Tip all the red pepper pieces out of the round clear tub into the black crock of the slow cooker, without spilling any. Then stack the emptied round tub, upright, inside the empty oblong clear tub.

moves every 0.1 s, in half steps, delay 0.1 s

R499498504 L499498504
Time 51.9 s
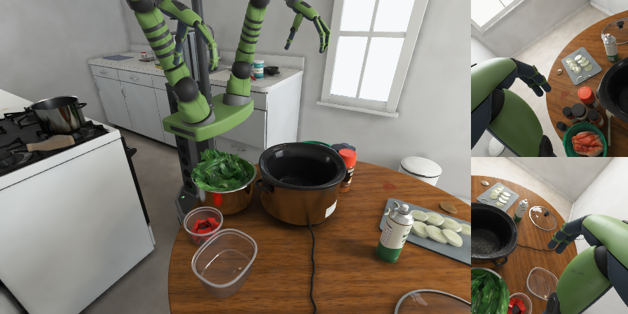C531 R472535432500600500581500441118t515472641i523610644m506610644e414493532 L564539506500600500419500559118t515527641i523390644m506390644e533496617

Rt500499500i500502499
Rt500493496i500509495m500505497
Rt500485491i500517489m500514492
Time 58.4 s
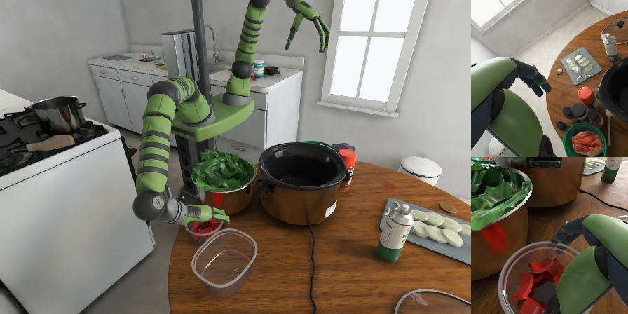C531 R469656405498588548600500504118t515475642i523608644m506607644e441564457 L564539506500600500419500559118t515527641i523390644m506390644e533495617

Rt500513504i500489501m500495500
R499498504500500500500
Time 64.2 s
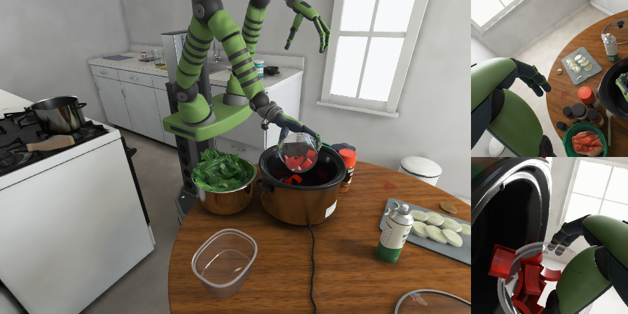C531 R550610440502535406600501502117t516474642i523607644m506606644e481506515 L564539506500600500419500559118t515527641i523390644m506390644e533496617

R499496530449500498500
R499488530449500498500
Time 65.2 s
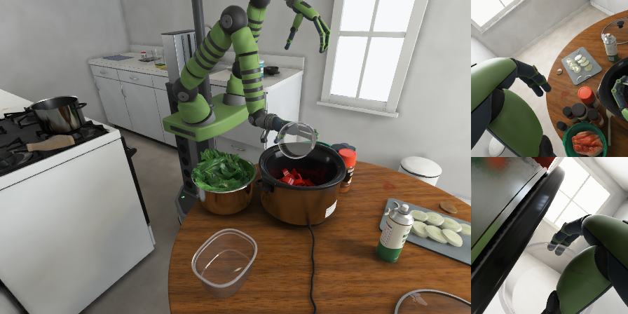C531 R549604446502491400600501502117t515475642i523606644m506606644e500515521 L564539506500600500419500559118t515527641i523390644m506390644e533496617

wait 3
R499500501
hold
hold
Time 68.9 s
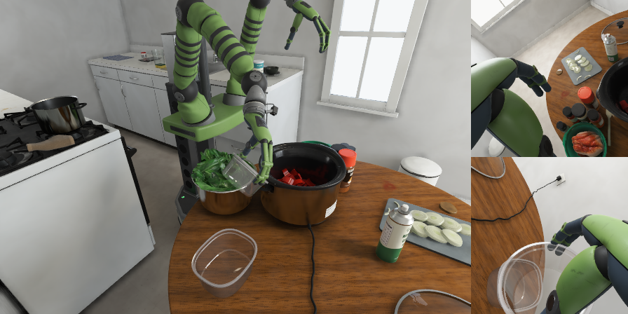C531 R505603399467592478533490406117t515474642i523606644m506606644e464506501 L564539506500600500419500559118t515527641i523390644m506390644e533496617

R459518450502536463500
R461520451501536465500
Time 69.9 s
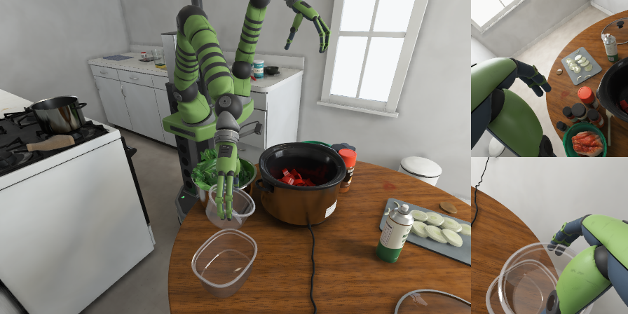C531 R494615379505598482475484405117t515474642i523606644m506606644e469515491 L564539506500600500419500559118t515527641i523390644m506390644e533495617

R478540468484542473500
R482542469482542475500
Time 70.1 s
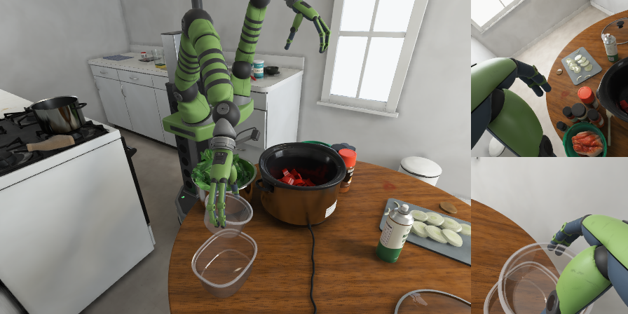C531 R492618376511597477463483409117t515474642i523606644m506606644e474518491 L564539506500600500419500559118t515527641i523390644m506390644e533495617

R485544472481542476500
R488544472480542478500
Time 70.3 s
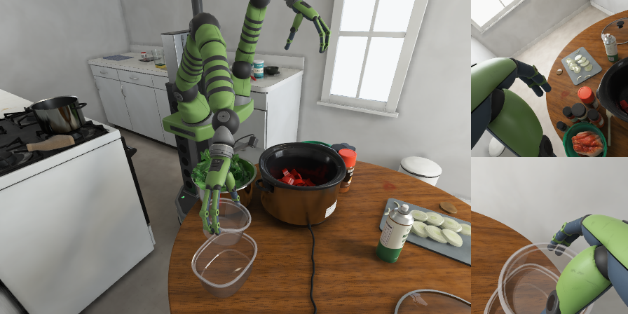C531 R491621373515595472451482415117t515474642i523606644m506606644e481522490 L564539506500600500419500559118t515527641i523390644m506390644e533495617

R491542478480540481500
R494538480481538485500
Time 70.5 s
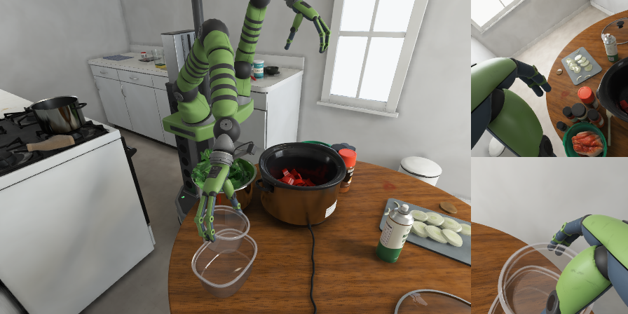C531 R490625370517592465441481422117t515474642i523606644m506606644e488528490 L564539506500600500419500559118t515527641i523390644m506390644e533495617

R497530489486528489500e565560501
R498520493490520493500
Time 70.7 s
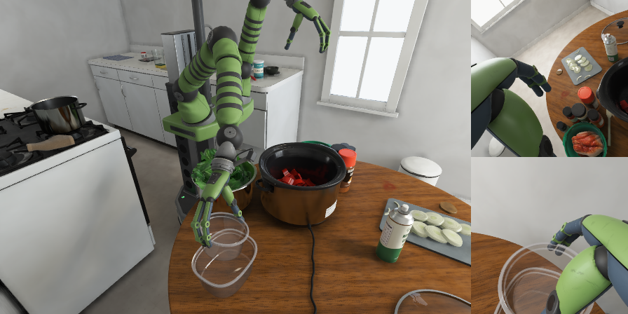C531 R490628368517589459432480429117t515474642i523606644m506606644e494533490 L564539506500600500419500559118t515527641i523390644m506390644e533495617

hold
hold
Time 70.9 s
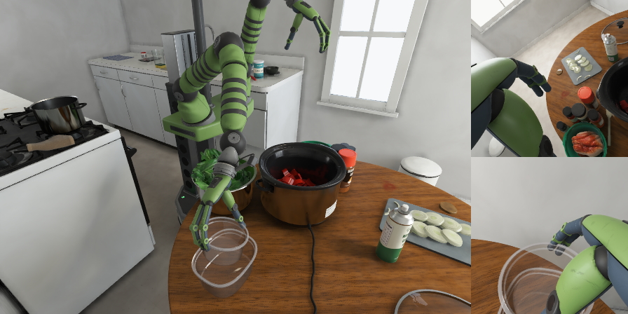C531 R490630367516588455428480433117t515474642i523606644m506606644e497536491 L564539506500600500419500559118t515527641i523390644m506390644e533495617

R499498501
hold
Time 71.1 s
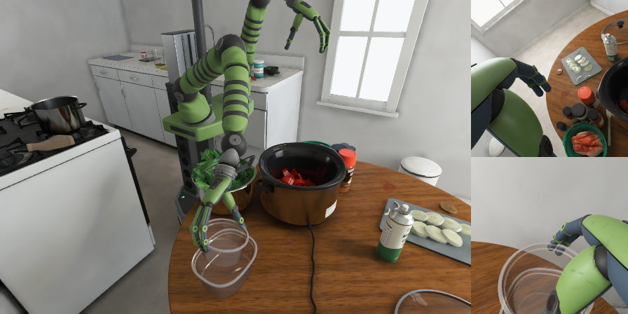C531 R490630367516588455427479434117t515474642i523606644m506606644e497536491 L564539506500600500419500559118t515527641i523390644m506390644e533495617

hold
R499524504500500503500
R497552503503502506500
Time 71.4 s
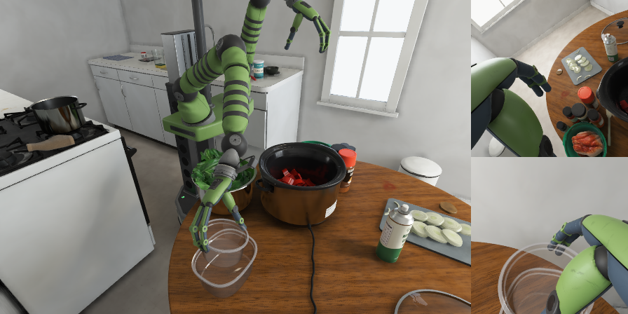C531 R490631367516588455427479434117t515474642i523606644m506606644e497536490 L564539506500600500419500559118t515527641i523390644m506390644e533495617

R497580503
R499590501504502504500
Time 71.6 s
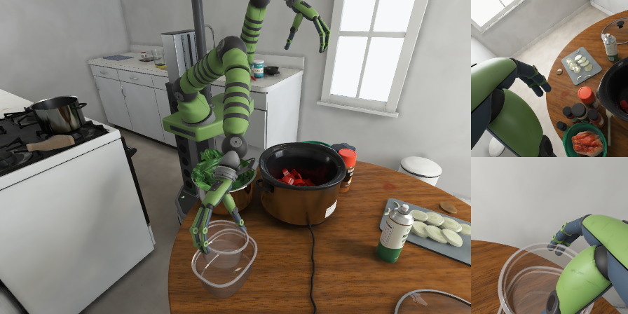C531 R490635367514588455427479435117t515474642i523606644m506606644e499541489 L564539506500600500419500559118t515527641i523390644m506390644e533495617

R500584503
R500568503e529566489
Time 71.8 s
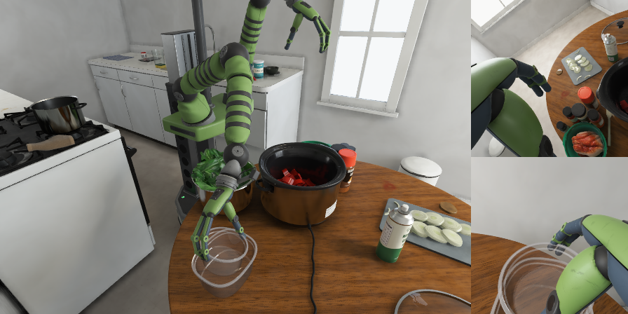C531 R489645367513589457427479435117t515474642i523606644m506606644e501546487 L564539506500600500419500559118t515527641i523390644m506390644e533495617

R499552504e528556497
R499536504e523544500
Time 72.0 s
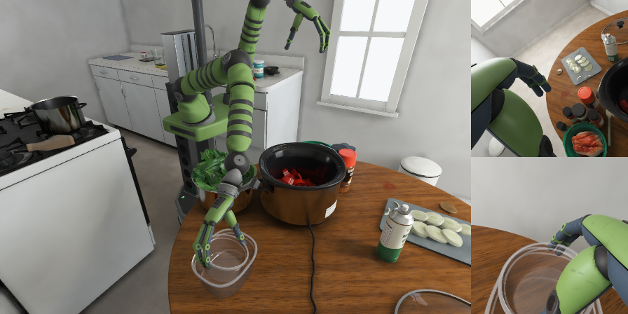C531 R489649367513589457427479435117t515474642i523606644m506606644e504551487 L564539506500600500419500559118t515527641i523390644m506390644e533495617

R500520503e513526498
R500508503e504512498
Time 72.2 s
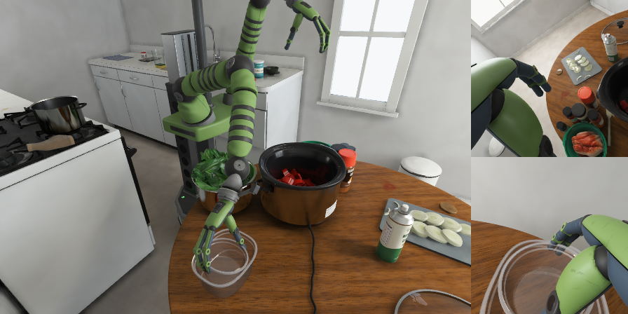C531 R489652367513589457427479435117t515474642i523606644m506606644e505554487 L564539506500600500419500559118t515527641i523390644m506390644e533496617

Re498504496
hold
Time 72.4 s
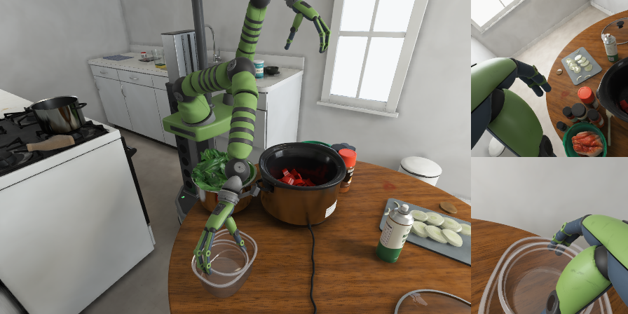C531 R489653367513589457427479435117t515474642i523606644m506606644e505554487 L564539506500600500419500559118t515527641i523390644m506390644e533495617

hold
hold
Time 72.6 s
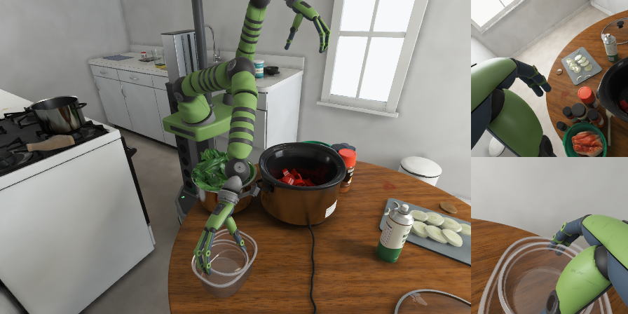C531 R489653367513589457427479435117t515475642i523606644m506606644e505554487 L564539506500600500419500559118t515527641i523390644m506390644e533495617

R500500503t500505502i500495501m500498500
Rt501500500i500500501m500500501
Rt500499500i500501500m500501500
Rt500499500i500501500m500502500
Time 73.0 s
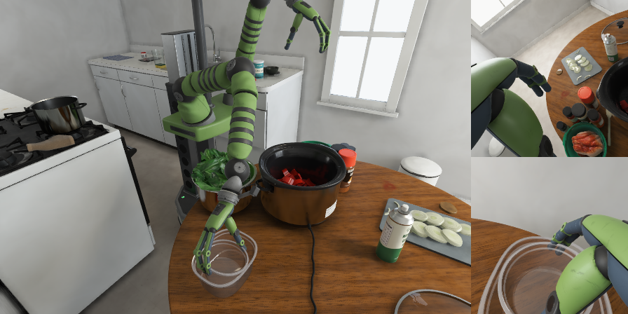C531 R489653367513589457427479435118t516472641i523609644m506608644e505554487 L564539506500600500419500559118t515527641i523390644m506390644e533495617

Rt499499500i500501500m500502500
Rt500498500i500502500m500503500
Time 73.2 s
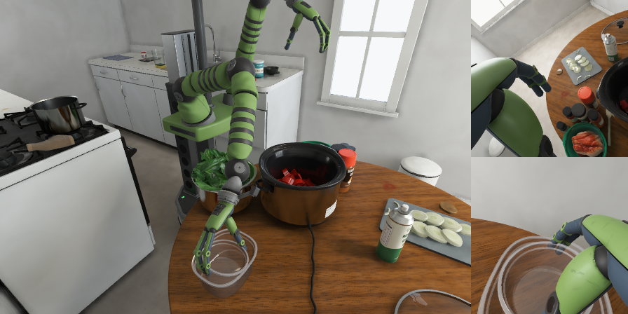C531 R489653367513589457427479435118t516472641i523610644m506609644e505554487 L564539506500600500419500559118t515527641i523390644m506390644e533495617

Rt500497498i499503499m500504499
Rt500497499i499503499m500502499
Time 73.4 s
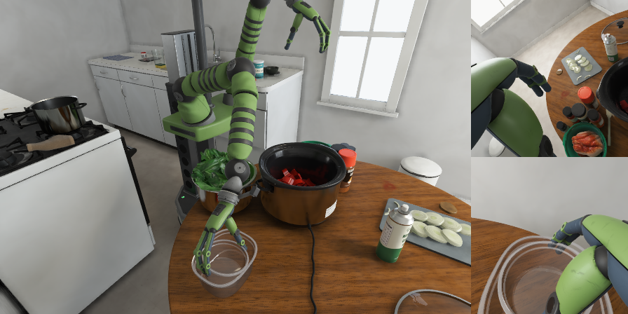C531 R489653367513589457427479435118t516469639i523612643m506612644e505554487 L564539506500600500419500559118t515527641i523390644m506390644e533495617

Ri499502499m500501499
Ri500500499
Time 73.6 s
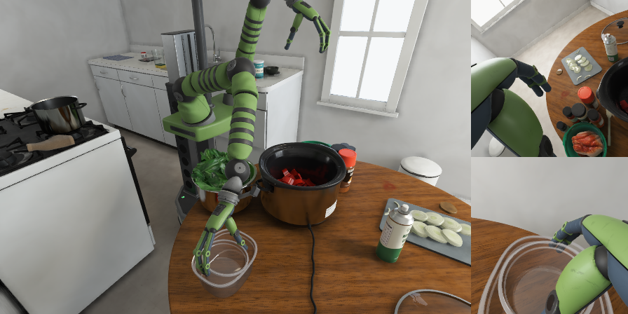C531 R489653367513589457427479435118t516469639i522613643m506612643e505554487 L564539506500600500419500559118t515527641i523390644m506390644e533495617

Rt500501500i500499500
Ri501499500
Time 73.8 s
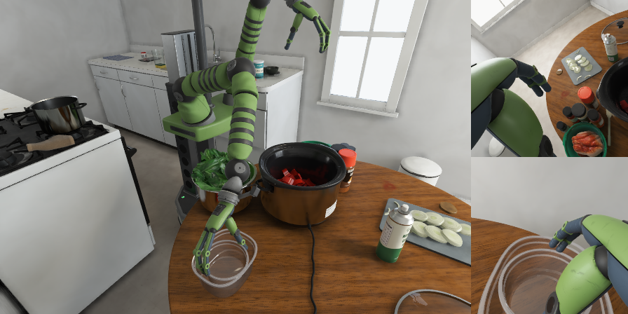C531 R489653367513589457427479435118t516469639i522613642m506612643e505554487 L564539506500600500419500559118t515527641i523390644m506390644e533495617

hold
hold
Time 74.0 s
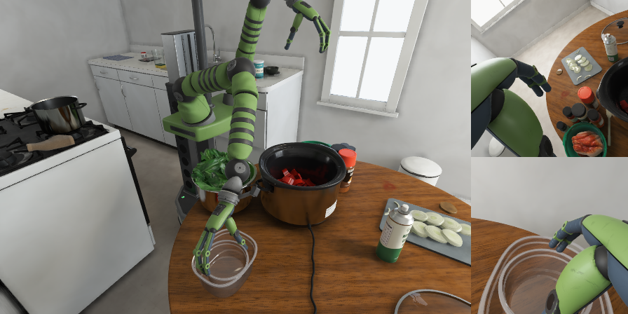C531 R489653367513589457427479435118t516469639i523612643m506612643e505554487 L564539506500600500419500559118t515527641i523390644m506390644e533495617

hold
Rt500490495
R500496503t499494497i500497501m500499500
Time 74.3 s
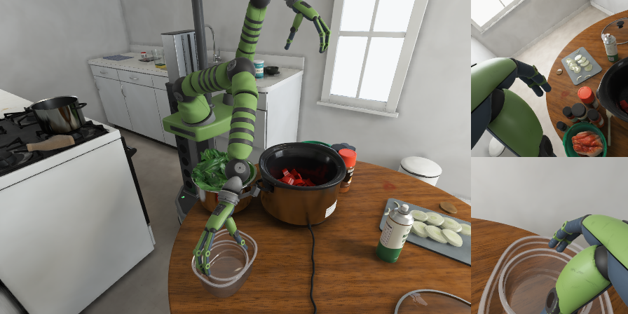C531 R489653367513589457427479435118t516469639i523612643m506612643e505554487 L564539506500600500419500559118t515527641i523390644m506390644e533495617

Rt499499500i500494501m500497500
Rt500505503i500493501m500496500
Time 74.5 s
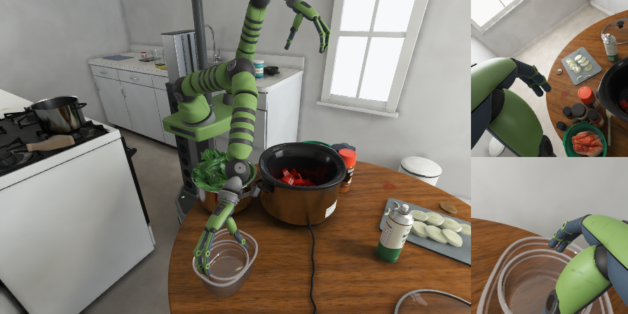C531 R489653367513589457427479435118t515463636i523611643m506611643e505554487 L564539506500600500419500559118t515527641i523390644m506390644e533495617

R500496503t500506503i500495501
Rt500504502i500505500m500502500
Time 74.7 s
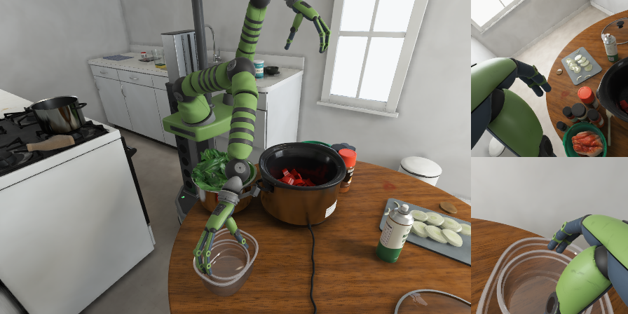C531 R489653367513589457427479435118t515467639i523606644m506609643e505554487 L564539506500600500419500559118t515527641i523390644m506390644e533495617

Ri500507499m500504500
hold
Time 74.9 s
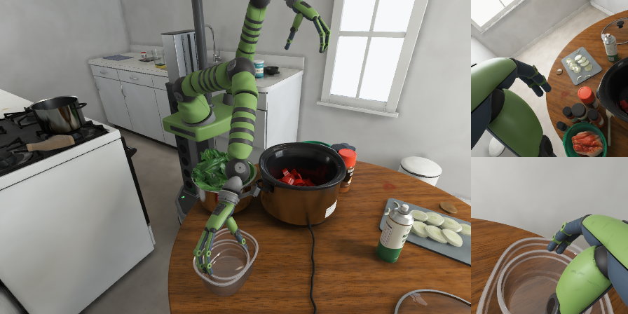C531 R489653367513589457427479435118t515470640i523608644m506609643e505554487 L564539506500600500419500559118t515527641i523390644m506390644e533495617

R500494503
R500478503
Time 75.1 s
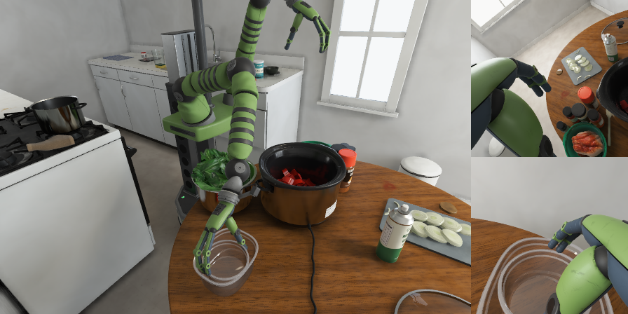C531 R489653367513589457427479435118t515470640i523612643m506612643e505554487 L564539506500600500419500559118t515527641i523390644m506390644e533495617

R500454503
R500418503
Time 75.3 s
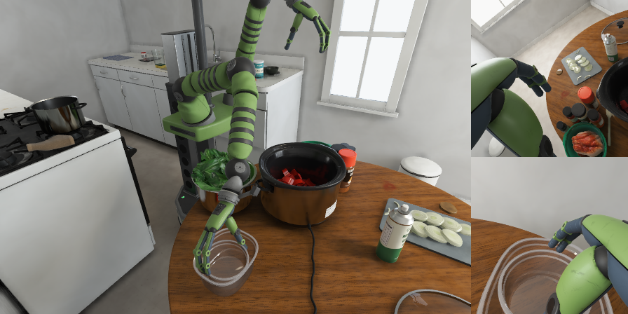C531 R489652367513589457427479435118t515470640i523612643m506612643e504552487 L564539506500600500419500559118t515527641i523390644m506390644e533495617

R502390504
R507372510e447398521
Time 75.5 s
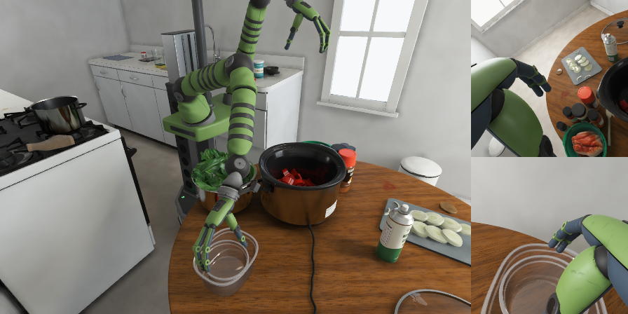C531 R490645367513589457427479435118t515470640i523612643m506612643e501545488 L564539506500600500419500559118t515527641i523390644m506390644e533495617

R513368515
R519388521
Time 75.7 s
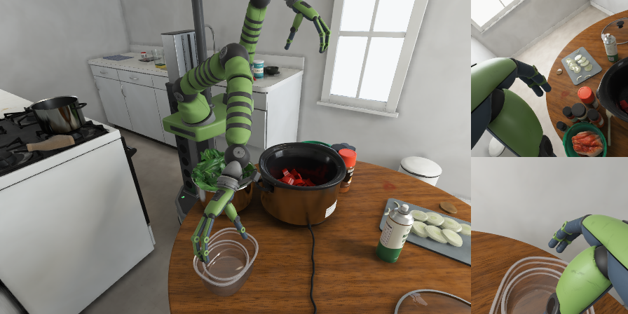C531 R490635368513589456427479435118t515470640i523612643m506612643e496536490 L564539506500600500419500559118t515527641i523390644m506390644e533496617

R519414521
R514450517
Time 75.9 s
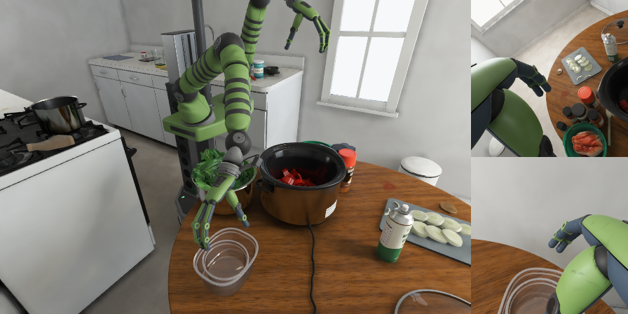C531 R492626369513589456427479435118t515470640i523612643m506612643e493530492 L564539506500600500419500559118t515527641i523390644m506390644e533496617

R507474510
hold
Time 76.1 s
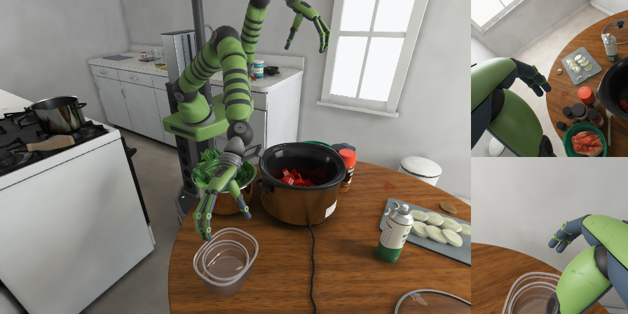C531 R493622370513589457427479435118t515470640i523612643m506612643e492528493 L564539506500600500419500559118t515527641i523390644m506390644e533496617

hold
hold
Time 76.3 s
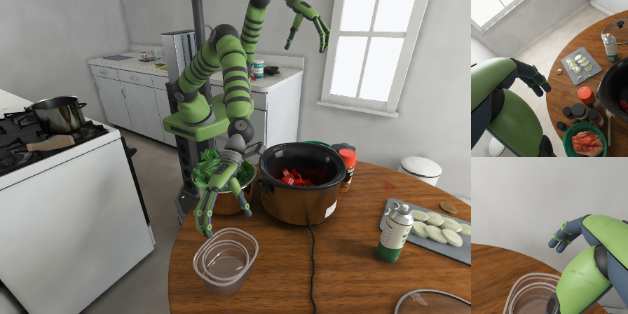C531 R493622370513589457427479435118t515470640i523612643m506612643e492528493 L564539506500600500419500559118t515527641i523390644m506390644e533496617

hold
hold
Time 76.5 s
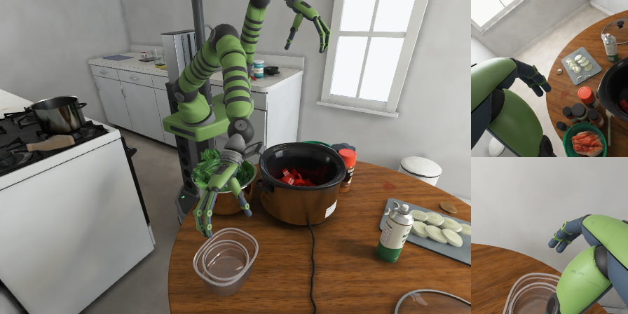C531 R493622370513589457427479435118t515470640i523612643m506612643e492528493 L564539506500600500419500559118t515527641i523390644m506390644e533496617

hold
hold
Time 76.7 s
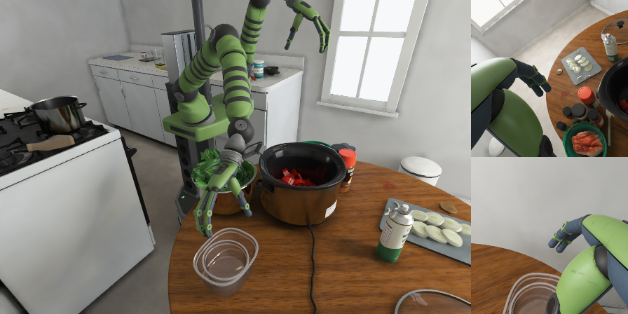C531 R493622370513589457427479435118t515470640i523612643m506612643e492528493 L564539506500600500419500559118t515527641i523390644m506390644e533496617

hold
hold
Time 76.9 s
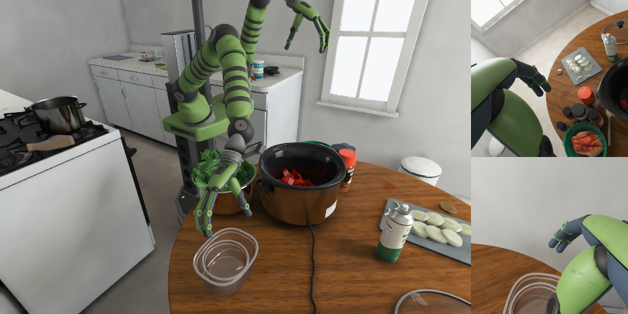C531 R493622370513589457427479435118t515470640i523612643m506612643e492528493 L564539506500600500419500559118t515527641i523390644m506390644e533496617

done
